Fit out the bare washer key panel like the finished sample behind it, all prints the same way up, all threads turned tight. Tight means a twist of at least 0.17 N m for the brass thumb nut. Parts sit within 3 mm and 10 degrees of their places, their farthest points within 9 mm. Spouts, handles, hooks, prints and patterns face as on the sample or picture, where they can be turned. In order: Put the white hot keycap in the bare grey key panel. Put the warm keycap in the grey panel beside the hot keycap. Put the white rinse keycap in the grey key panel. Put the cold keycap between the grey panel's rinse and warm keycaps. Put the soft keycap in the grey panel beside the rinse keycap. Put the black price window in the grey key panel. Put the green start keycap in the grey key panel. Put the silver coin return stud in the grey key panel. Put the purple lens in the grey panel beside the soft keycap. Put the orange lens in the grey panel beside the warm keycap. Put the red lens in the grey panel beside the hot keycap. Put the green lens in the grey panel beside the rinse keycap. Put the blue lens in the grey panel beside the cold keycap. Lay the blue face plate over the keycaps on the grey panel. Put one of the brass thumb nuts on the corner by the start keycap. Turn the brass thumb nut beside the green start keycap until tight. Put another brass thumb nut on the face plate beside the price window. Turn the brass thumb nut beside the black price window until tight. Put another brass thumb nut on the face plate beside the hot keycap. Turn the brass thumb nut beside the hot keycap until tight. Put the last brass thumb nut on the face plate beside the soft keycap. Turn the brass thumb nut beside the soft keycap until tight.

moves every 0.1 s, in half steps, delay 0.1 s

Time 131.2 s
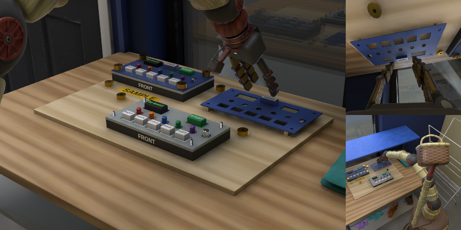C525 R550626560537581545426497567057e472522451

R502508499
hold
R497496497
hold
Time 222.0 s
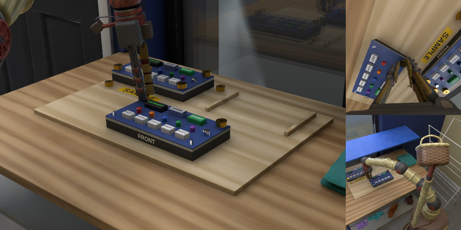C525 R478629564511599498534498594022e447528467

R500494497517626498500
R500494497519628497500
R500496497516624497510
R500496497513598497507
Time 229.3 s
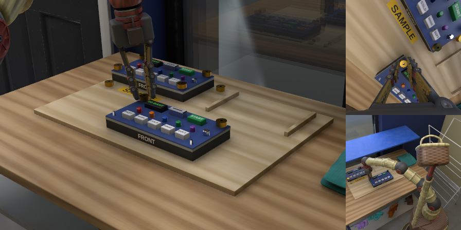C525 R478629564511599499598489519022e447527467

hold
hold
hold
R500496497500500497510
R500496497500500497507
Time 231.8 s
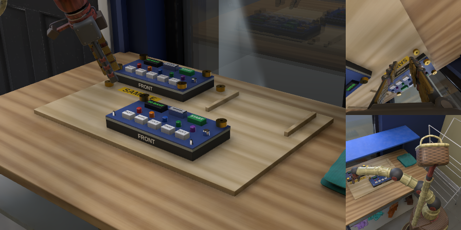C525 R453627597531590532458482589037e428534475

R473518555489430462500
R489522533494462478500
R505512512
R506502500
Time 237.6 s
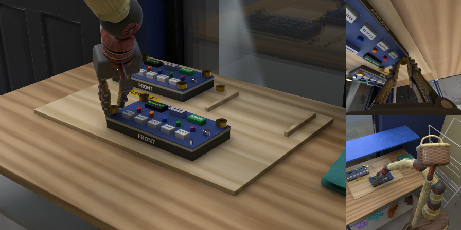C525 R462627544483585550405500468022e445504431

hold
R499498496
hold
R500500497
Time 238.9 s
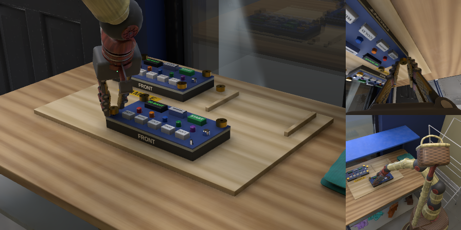C525 R463628543483584551405500468028e445505431

R499492496499498498500
R501486492500492494500
R502482490498472483500
R501480492497444466500
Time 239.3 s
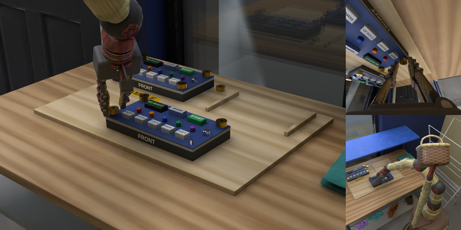C525 R463627543483585550407503464029e445504430

R500484497494422453500
R500490500490408448500
R498494501488402450500
R500492503489398454500
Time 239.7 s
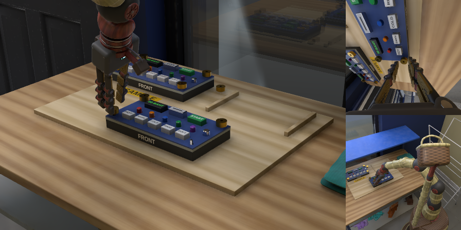C525 R463625542487592537445524420029e444504434

R497494503487396458500
R498494504486396462500
R497496503483394468500
R497498503482394473500
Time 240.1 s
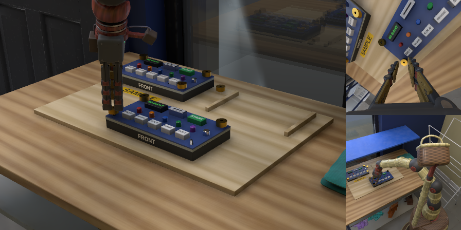C525 R462624544493598521519522404029e442507441

R497498503482396479500
R498500501480398483500
R498502501484416487500
R497506500489444494500
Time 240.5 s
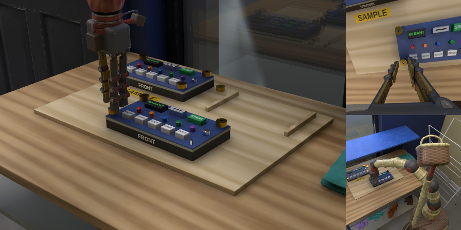C525 R462625545498600504580504440029e442512449

R499506498495472497500
hold
hold
hold
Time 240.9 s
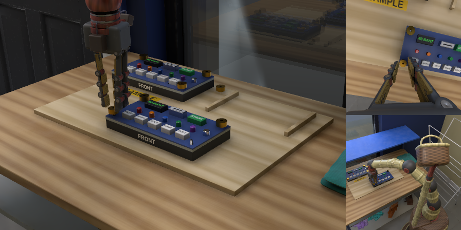C525 R462626545500600500590500456029e442513451

R497502497
R496508495
R496508495
R499504496
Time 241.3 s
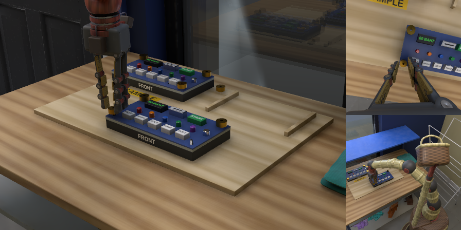C525 R461628545500600500590500455029e441514451

Re502524506
hold
hold
R500496497500500500487
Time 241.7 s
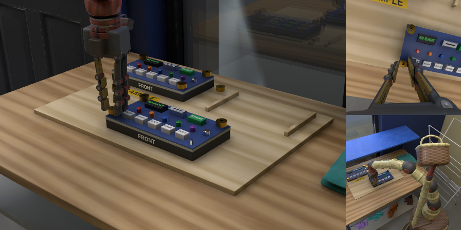C525 R462628545500600500590500455029e441515451

hold
hold
hold
R499494498
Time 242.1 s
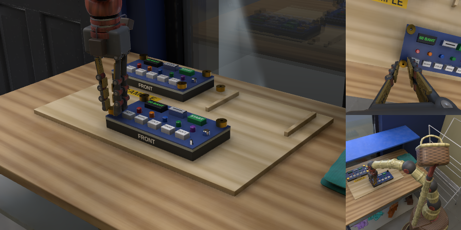C525 R462628545500600500590500455023e441515451

hold
hold
R500494497500500500492
hold
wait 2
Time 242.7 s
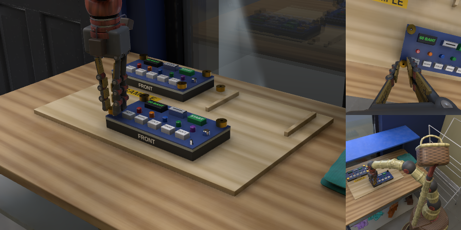C525 R462628545500600500590500455022e442515451

hold
hold
hold
R500496497502524499500
R500498497502550499500
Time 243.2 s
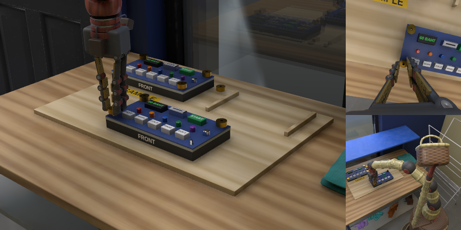C525 R462628545500600500587500451022e441515451

R500500497500582500500
R500500497500604500500
R500500497500618500500
R500500497501620502500
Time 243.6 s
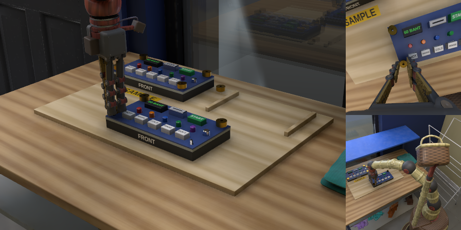C525 R461628545501600500548500412022e441515451

R500500497501622502500
R502500496501622502500
R502500496500622500500
R502500496500620500500
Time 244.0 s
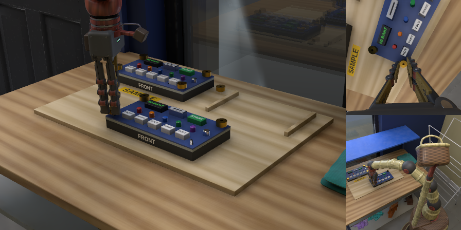C525 R462628545500600500457500410022e442515451

R500500494500620500500
R500498494502620499500
R499498496502622499500
R499498496500622500500
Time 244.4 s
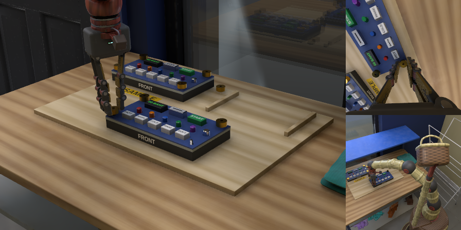C525 R462628545500600500404500471022e442515451

R499498496500620500500
R499498496500620500500
R499498496500622500500
R499498496501622502500
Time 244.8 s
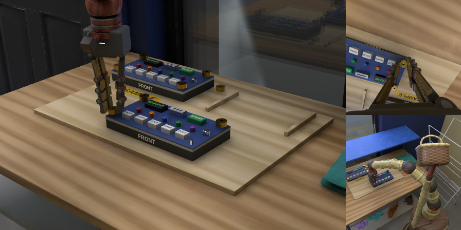C525 R462628545500600500415500552022e442515451

R499498496501620502500
R499498496500620500500
R499498496500620500500
R499498496500622500500
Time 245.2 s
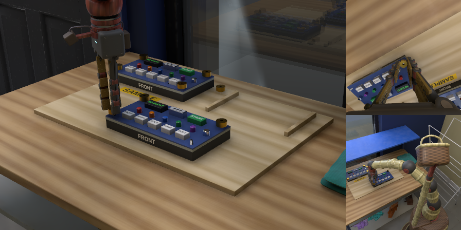C525 R462628545500600500481500598022e442514451

R497498497500622500500
R497498497502616499510
R497498497502592499507
R497498497501564502500
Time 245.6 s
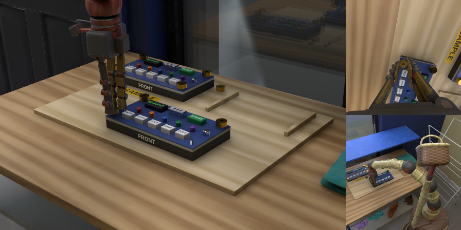C525 R462629545500600500555500583023e441514451

hold
R502494499500500500500
R500492497502470499500
R500490497502446499500
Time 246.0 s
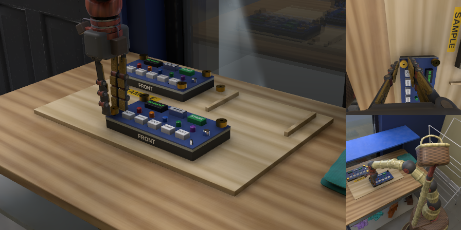C525 R462629545500600500560500580029e442514451

R500492497500418500500
R500494497500396500500
R499496498500384500500
R500496497500380500500
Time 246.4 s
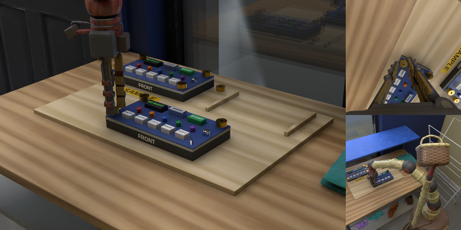C525 R462628544500600500498500600029e442514451

R500496497499380498500
R500496497499380498500
R499496498500382500500
R499496498500382500500
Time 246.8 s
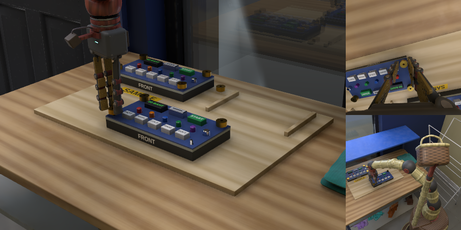C525 R462628545500600500425500566029e442514451

R500496497500380500500
R500496497500380500500
R500496497500380500500
R500496497500382500500
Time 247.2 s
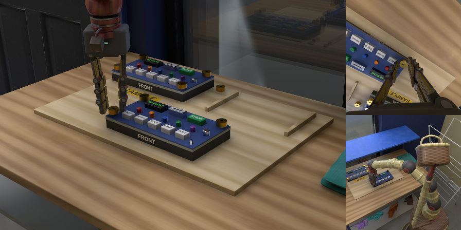C525 R462628545500600500401500489029e442514451

R499496498500380500500
R499496498500380500500
R499496498500380500500
R500496497502382499500
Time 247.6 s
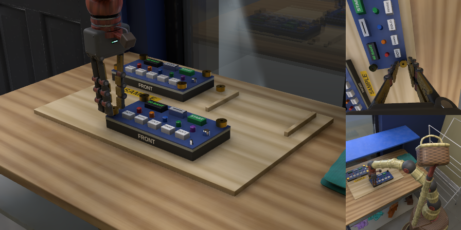C525 R462628545499600500441499419029e442514452

R500496497502382499500
R499496496500380500500
R497496497499380498500
R497498497499382498500
